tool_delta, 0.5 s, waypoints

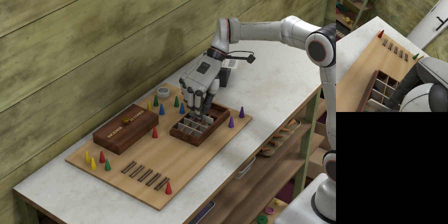R 90 1123 1516, -6 100 -5, -67 -8 -74, 0, tips 21 56 176, 23 75 178, 9 64 90, -14 61 79, -32 59 72. Camera 1182, -1 59 81, 100 2 0

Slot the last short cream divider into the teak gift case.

R500499514500501501501t501514496i502486495m500500500r500500500l500500500
